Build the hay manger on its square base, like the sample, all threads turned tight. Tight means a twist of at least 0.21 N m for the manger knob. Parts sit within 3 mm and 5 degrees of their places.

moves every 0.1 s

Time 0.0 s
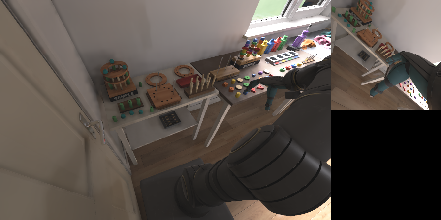C550 R584588338500600500465500594080t513490603i518589604m503590605e536547265

R500500501
R500497501
R500490501e500491500
R500481501e500482500
R500472501e500474500
R500469501e500472501
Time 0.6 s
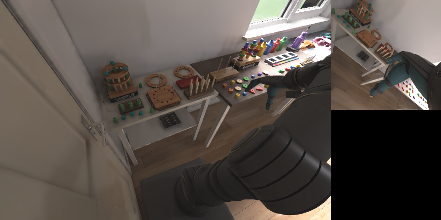C550 R584587338500600500465500594080t513490603i518589604m503590605e536547266

R499469501e500472501
R499474501e500473500
R500483501e500477499
R500492501
hold
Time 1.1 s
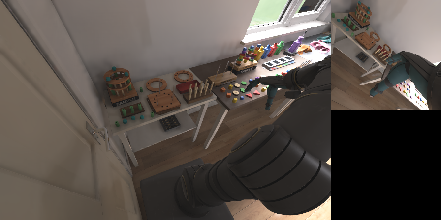C550 R584588338500600500465500594080t513490603i518589604m503590605e536546266

hold
hold
B501499500
B508496502
B519489504
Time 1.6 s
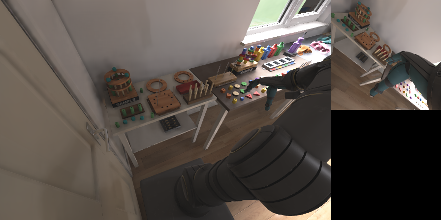C550 R584588339500600500465500594080t513490603i518589604m503590605e536547266

B531482507
B541476509
B549473511
B554470512
B556469513
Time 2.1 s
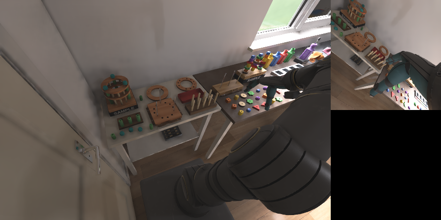C550 R584588339500600500465500594080t513490603i518589604m503590605e536547266

B555469512
B551472511
B544476510
B534481508
B523487506
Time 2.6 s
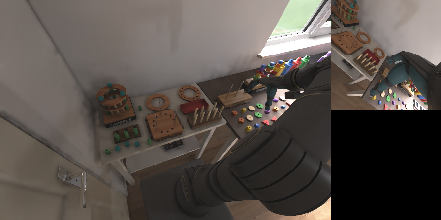C550 R584588338500600500465500594080t513490603i518589604m503590605e535547263

B511493503
hold
hold
hold
hold
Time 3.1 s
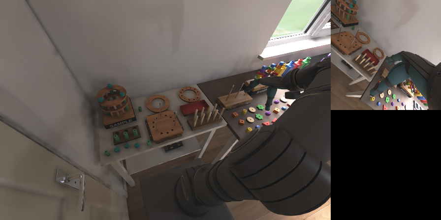C550 R584588338500600500465500594080t513490603i518589604m503590605e536547266

hold
hold
hold
hold
Ri501500500
Ri502500500m501500500
Rm502500500
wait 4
R495497502t500501500i500496501m500498500
R488496502499500501500t500507501i500490501m500493500
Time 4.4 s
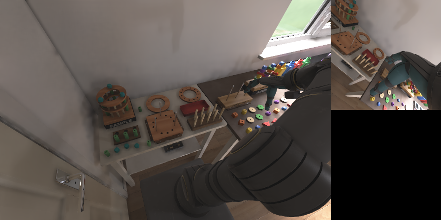C550 R583588339500600500465500594080t513491604i520586605m505588605e536547265

R473503504499499502500t500512501i500486501m500488500
R460515506498498503500t500515501i500488500m500488500
R448525508498498504500t500512500i500489500m500488500
R442530508498498505500t500511500i500489500m500488500
R438532508498498505500t500506500i500496500m500488500
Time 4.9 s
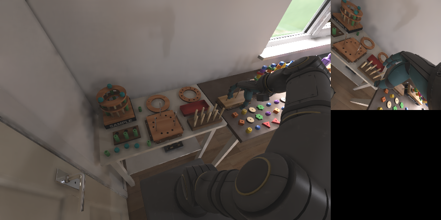C550 R565595341495600497463501593046t513509605i520567606m505569605e535549256

R438532508498497505500t500505500i500495500m500495500
R438533509498497505500t500504500m500496500
R438533509498497505500t500504500
R438533509498498505500t500502500i500498500
R438533508498498505500t501510499i500494499m500494499
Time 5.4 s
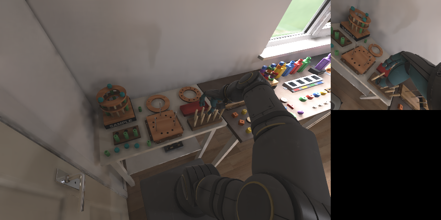C550 R540609344489599494460501592036t513514605i520563606m505563605e535550250

R438533508498498505500t500502500i500499500m500499500
R438533508498497506500i500502500m500501500
R439533508498497506500t499497500
R439533509498497506500
R439533509497498505500t500499500
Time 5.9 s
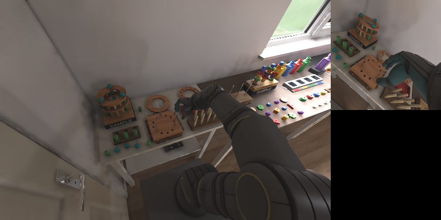C550 R514622347482598490456501590034t513516604i520563605m505563605e536549255

R439533509498498505500
R439533508498498505500
R439533508498498505500
R439534508498498505500
R438534509498498505500
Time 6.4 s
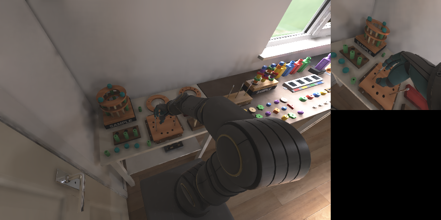C550 R489636349476596486454501589035t513516604i520564605m505563605e532546270

R438534509498498505500
R439533510498497505500
R441531509498497505500
R444530509499498506500
R453528508499498505500
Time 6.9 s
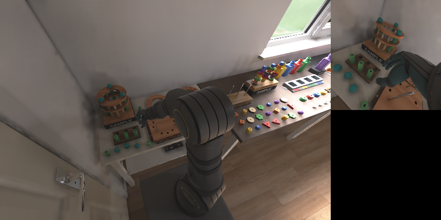C550 R465649352470594482451501587035t513516604i520564605m505563605e517549288

R463527506499499504500
R475527505500499503500
R483528504
R491527503
R496525502
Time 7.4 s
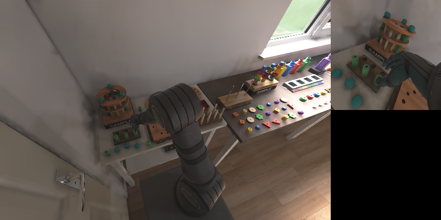C550 R455661353468593481449500586035t513516604i520564605m505563605e506555298

R499517502
hold
hold
hold
hold
R501507500t500502500i500499500
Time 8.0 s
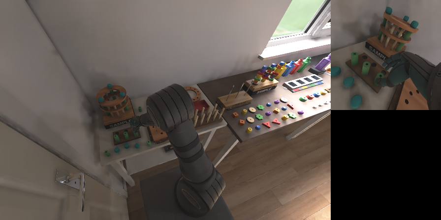C550 R455664353468593481450500586035t513516604i520564605m505563605e503557300

R501514500t500506499i500497499m500497499
R501520499t500502500i500497500m500498500
R501521500t500502500i500499500m500499500
R502515500t500505499i500497500m500498500
Rt500501500i500499500m500499500
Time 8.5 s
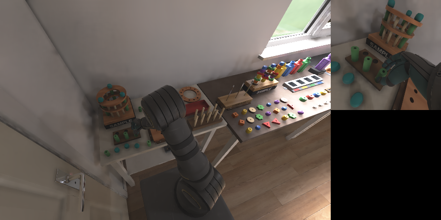C550 R455671353468593481450500586028t513520604i520561605m505561605e498561303

Rt500498500
Rt500500501i500498500m500498500
R500500500t500503500i500496500m500496500
Rt500504500i500495500m500496500
Rt500504500i500496500m500496500
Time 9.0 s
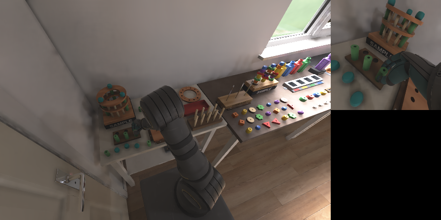C550 R455671353468593481450500586022t513522604i520556605m505557605e498561303

Rt500504500i500495500m500496500
Ri500495500m500496500
Rt500499500i500501500m500496500
Rt500502500i500499500m501500500
Rt500507498i500497499m500499499
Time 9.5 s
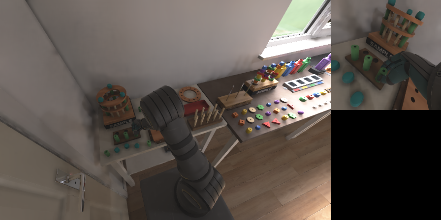C550 R455671353468593481450500586018t513523605i520554606m505553605e498561303

Rt501511497i499494498m500497498
Rt501508498i499496499m500497499
Ri499495499m500497499
hold
Rt501508498
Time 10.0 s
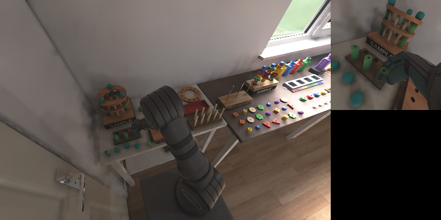C550 R455671353468593481450500586015t513525604i520553606m506553605e498561303

hold
Rm499496499
hold
R501495501t501509498i499494498
R501486501
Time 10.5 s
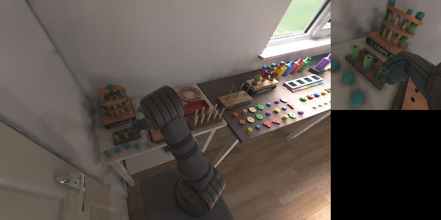C550 R455671353468593481450500586015t513525604i520553606m505553605e498561303

R504474504499499500500
R509463509500497500500t501510497
R518457518500492500500
R526457527501485500500
R533459534502480499500
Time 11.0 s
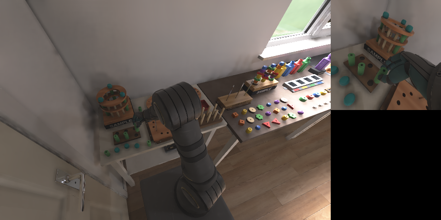C550 R458659356468593480445500584015t513525604i520553605m505553605e507555300

R539461538502478498500t501510497m500496498
R542460540501477498500
R544460541501477498500
R544460542501476498500
R544459542502476498500
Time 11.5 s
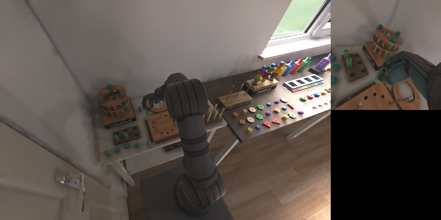C550 R476641374478594473420499560015t513525604i520553605m505553605e512557307

R542461540501477498500
R539463537501478498500
R531473529501482499500
R522488520501488499500
R512499511
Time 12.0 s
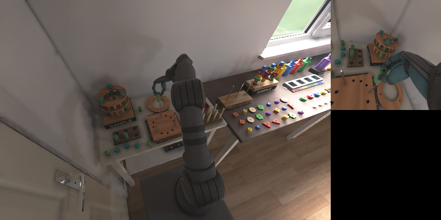C550 R490628388488595470407500536015t513525604i520553605m505553605e516567319

hold
hold
hold
hold
R500500500499500501500
R500501500498500502500
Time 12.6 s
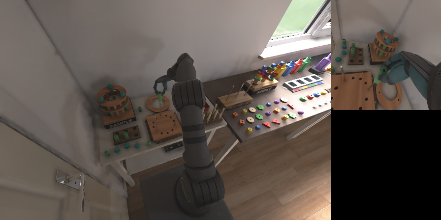C550 R492629389489595470406500534015t513525604i520553605m505553605e517569321

R500501501497500502500
R500501501497500502500
R500502501497500502500
R500503501
R500505500
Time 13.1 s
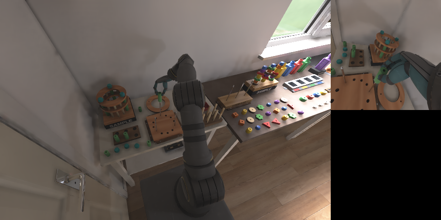C550 R491630389486593466406499534015t513525604i520553605m505553605e517571323

R500506500
R500506500
R500506500
R500504500
R500503500
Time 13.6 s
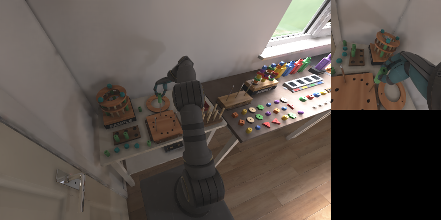C550 R491632389486593466406499534015t513525604i520553605m505553605e517571323

hold
hold
hold
R501508500
R501519500
R501534500e496511507
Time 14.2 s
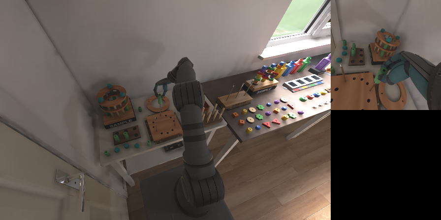C550 R491635389486593466406499534015t513525604i520553605m505553605e517572324

R500545500e495516510
R500553500
R500556500
R501554500
R500548500
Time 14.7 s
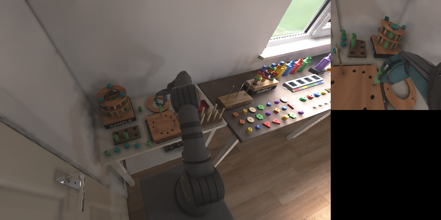C550 R491655389486593466406499534015t513525604i520553605m505553605e516580329

R501537500
R501526500
R500514500
R500506500
hold
